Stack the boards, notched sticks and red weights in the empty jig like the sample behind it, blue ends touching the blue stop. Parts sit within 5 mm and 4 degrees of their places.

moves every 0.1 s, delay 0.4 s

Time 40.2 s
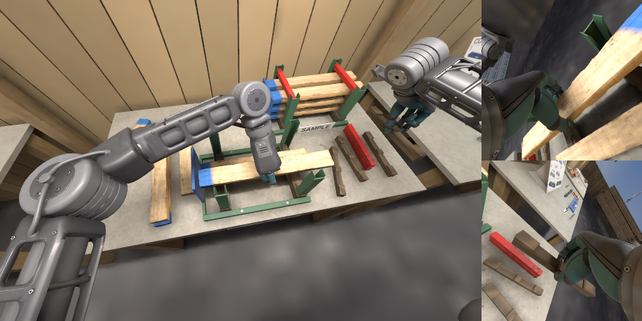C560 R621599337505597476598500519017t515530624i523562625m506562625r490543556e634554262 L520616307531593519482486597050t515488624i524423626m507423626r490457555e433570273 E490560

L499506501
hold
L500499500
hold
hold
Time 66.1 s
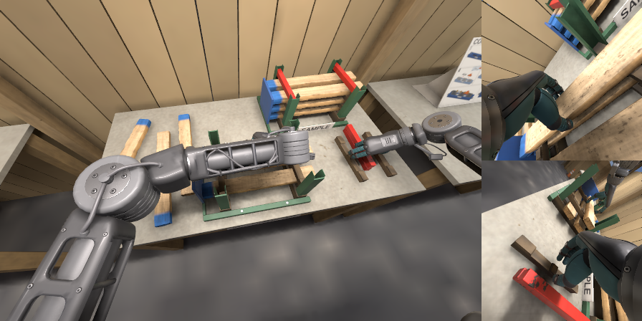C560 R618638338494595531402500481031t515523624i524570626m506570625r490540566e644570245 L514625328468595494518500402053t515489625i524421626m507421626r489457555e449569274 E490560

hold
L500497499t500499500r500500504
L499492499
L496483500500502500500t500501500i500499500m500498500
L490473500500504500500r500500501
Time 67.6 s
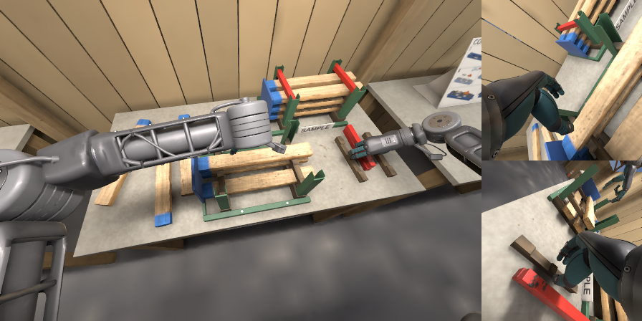C560 R618638338494595531402500481031t515523624i524570626m506570625r490540566e644570246 L490598326469595506481500402066t515494624i523413625m507413625r490460566e412557266 E490560

L446505496500518500500
L449513496500518500500
L453520497499519500500
L459525498499519500500
L463531498500519500500
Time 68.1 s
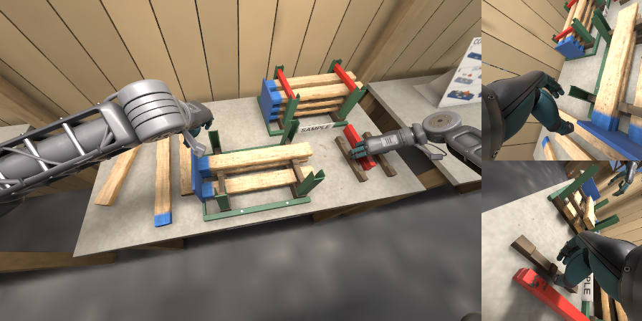C560 R618638338494595531402500481031t515523624i524570626m506570625r490540566e644570245 L462592324472595516450500414066t515494624i523413625m507413625r490460566e385560246 E490560

L468536497500519500500
L470539498500519500500
L471539498500519500500e493512483
L472539498500519500500e494510485
L472540498500519500500
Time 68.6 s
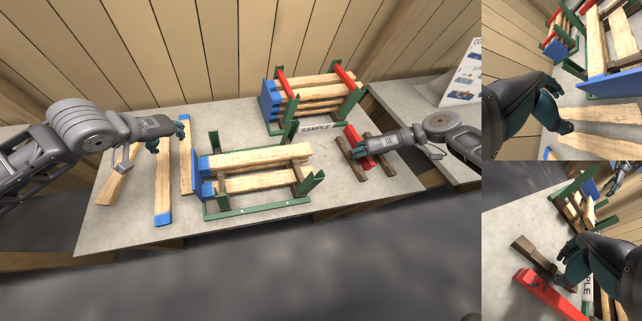C560 R618638338494595531402500481031t515523624i524570626m506570625r490540566e644570246 L441604322480595525424500436066t515494624i523413625m507413625r490460566e373570228 E490560

L475540498500518500500
L480537499500515500500
L486530500500510501500
L493522500500505501500
L498512499
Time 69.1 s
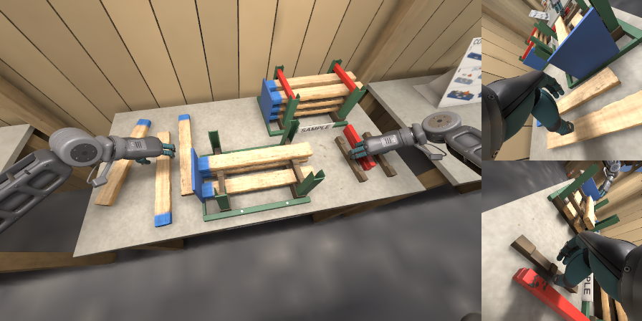C560 R618638338494595531402500481031t515523624i524570626m506570625r490540566e644570246 L426625321489595530406501465066t515494624i523413625m507413625r490460566e370577221 E490560

L500505499
L500501500
hold
hold
L501504500
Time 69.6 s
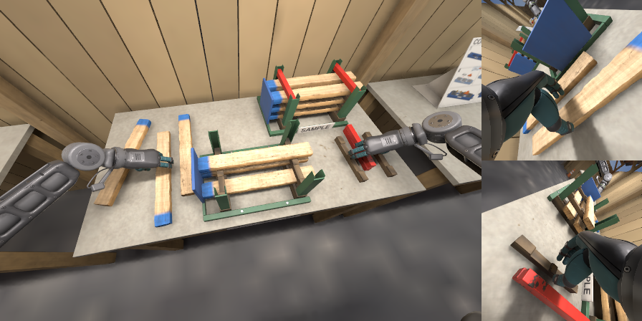C560 R618638338494595531402500481031t515523624i524570626m506570625r490540566e644570246 L421637321493595531403500477066t515494624i523413625m507413625r490460566e370581221 E490560

L502509499t500494500i500506500m500505500
L501516499500499500500
L501521499t500494500i500506500m500505500
L500519499t500495500i500505500m500505500
L500513500t500496500i500505500m500505500
Lt500501500i500500501m500505500
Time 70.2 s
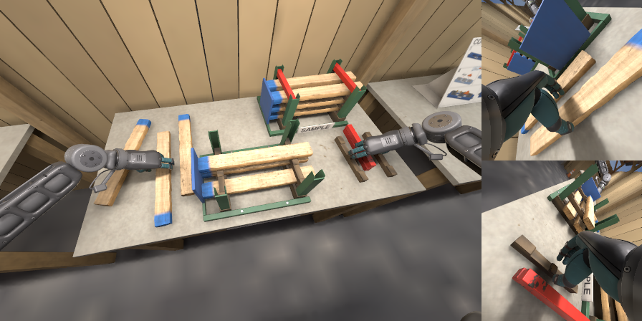C560 R618638338494595531402500481031t515523624i524570626m506570625r490540566e644570246 L421639321493595531403500477063t515492624i523415625m507414625r490460566e370581221 E490560

L500503500t501497500i500501500m500501500
L500501500t501488499i500505499m500503499r500500498
Lt501481498i499508499m500506499r500500497
Lt501480497i499508499m499508498r500500497
Lt501480497i499510499m499509498r500500497
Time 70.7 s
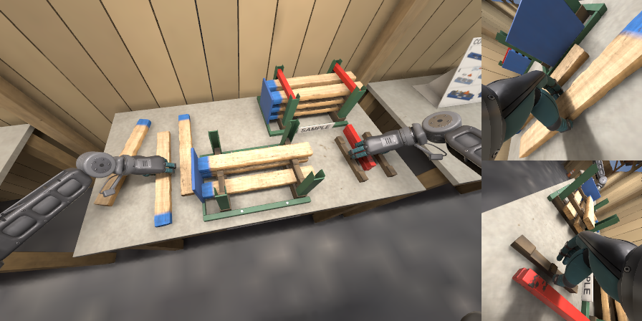C560 R618638338494595531402500481031t515523624i524570626m506570625r490540566e644570246 L422646321492595531403500476053t515489624i524420626m507421625r490460566e371584221 E490560

Lr500500497
Lt502481497r500500497
Lr500500497
hold
Lr500499497
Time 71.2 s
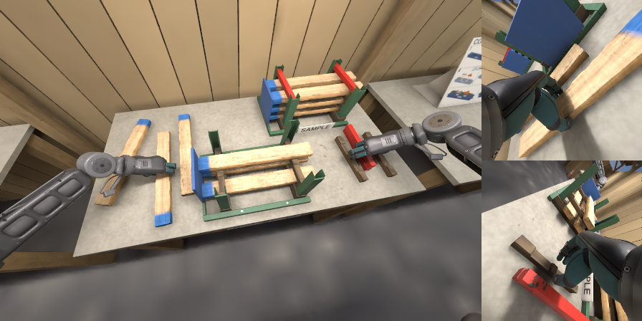C560 R618638338494595531402500481031t515523624i524570626m506570625r490540566e644570246 L422647320492595531403500476050t514486624i523421625m506421625r490460561e371584221 E490560

hold
hold
L501494500r500499499e499494500
L502486500500501500500
L505473500500504500500
L510463499500508501500
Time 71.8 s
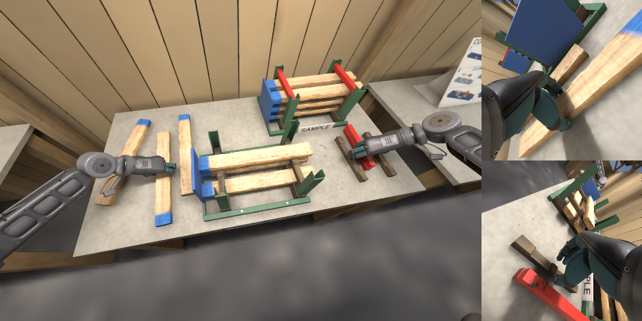C560 R618638338494595531402500481031t515523624i524570626m506570625r490540566e644570246 L422647321492595531403500476050t515486624i523421625m506421625r490459557e371584221 E490560

L517455498500513501500
L523453497500517501500t500481497m500509498r500499500
L527453497500519502500
L528454497500519502500e509485522
L527454497500519502500
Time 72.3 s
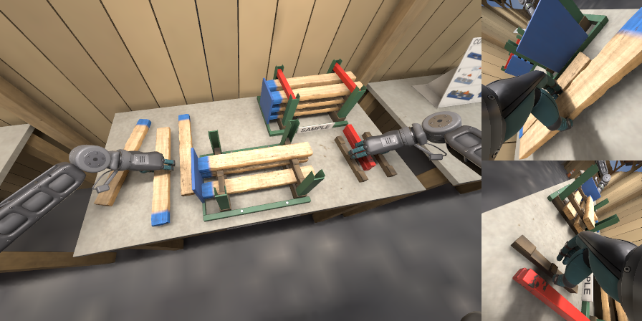C560 R618638338494595531402500481031t515523624i524570626m506570625r490540566e644570246 L425635320494595531401499484050t516486624i523421625m506421625r490458556e371580223 E490560

L526454496500520501500
L527454496500520501500
L528457496500519502500
L531463496500519502500e520485526
L536471495500520501500e523486528
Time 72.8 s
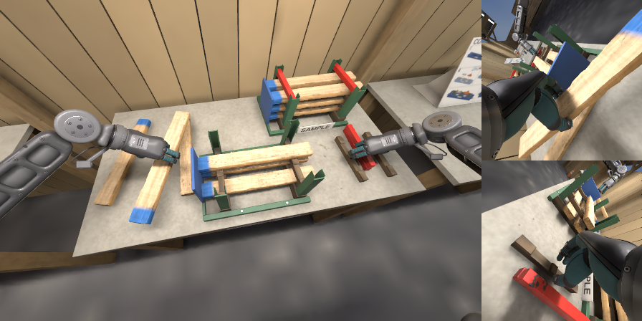C560 R618638338494595531402500481031t515523624i524570626m506570625r490540566e644570246 L439611318502595532402496518050t515486624i523421625m506421625r490457556e376573234 E490560

Re500499500 L542482494501520501500e525490526
L547492493501519501500e528495529
L551496493501519501500e530494527
Re501501499 L552499493501519501500
L552499492501520501500
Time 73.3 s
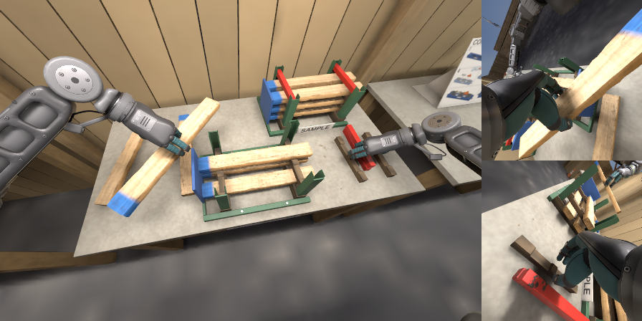C560 R618638338494595531402500481031t515523624i524570626m506570625r490540566e644570246 L456592316511595530415493552050t515486624i523421625m506421625r490457556e386567248 E490560

L552498493502520501500t499481497
L552501494502519501500
L552499493502519501500
L552499492501519501500
L551500492502519500500e550495517
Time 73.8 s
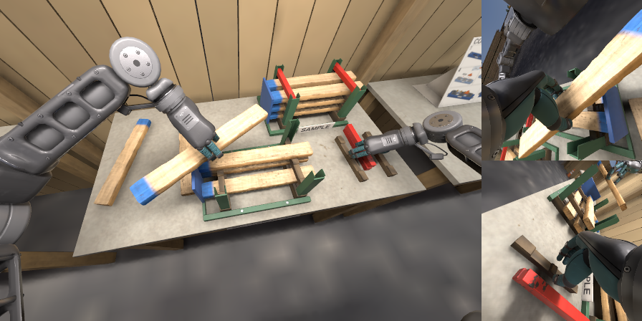C560 R618638338494595531402500481031t515523624i524570626m506570625r490540566e644570246 L483591312519594527439490578050t515486624i523421625m506421625r490457556e404564263 E490560

L548508493502518500500e545498511
L541519494502516500500e541503509
L527535496501510500500t502481497e525515505
L513546499501505500500e508521502
L502550500e499525500
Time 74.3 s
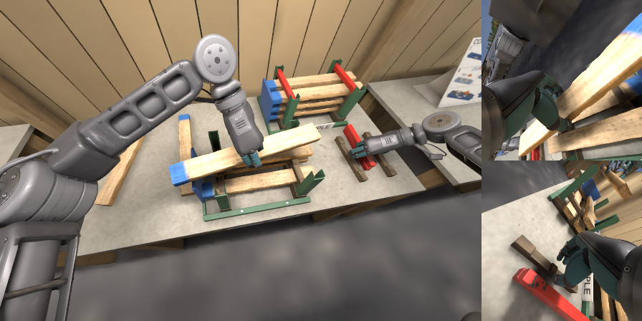C560 R618638338494595531402500481031t515523624i524570626m506570625r490540566e644570246 L508591309526594522466487593050t513486624i523421625m506421625r490457556e424564271 E490560

L500542499e496519499
L500531500
L500519500
L499507501
L499502501
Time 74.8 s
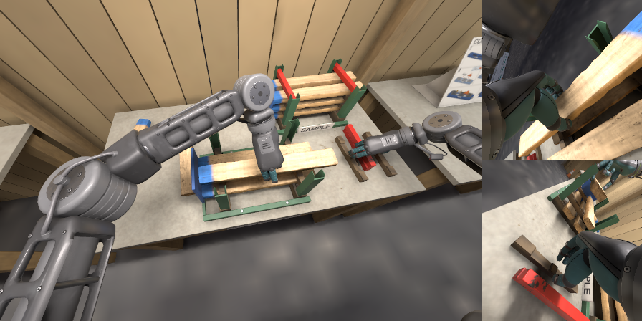C560 R618638338494595531402500481031t515523624i524570626m506570625r490540566e644570246 L521610308529594519482486597050t514486624i523421625m506421625r490457556e436571274 E490560

R500500500
hold
L500500500
R497503502500499500500 L497505503499499500500
R495507504 L495510504
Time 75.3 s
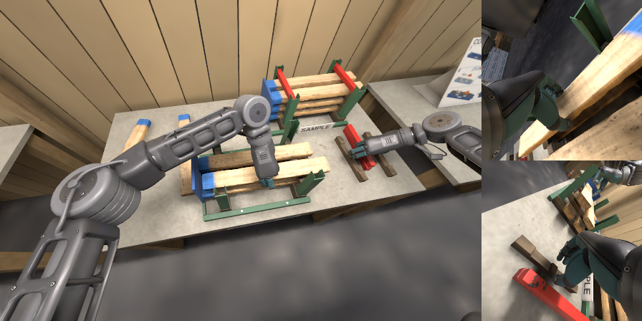C560 R618638338494595531402500481031t515523624i524570626m506570625r490540566e644570246 L521619308529594519482486597050t514486624i523421625m506421625r490457556e435576273 E490560

R496515504500499500500 L494512503500499499500
R498521503t500505500i500494500m500495500 L495509500500499499500
R499520501 L496505497498500500500
R500514500t500504500i500494500m500495500 L496502496496500500500
R501507500t499504500i500494500m500495500 L496502498492500498500
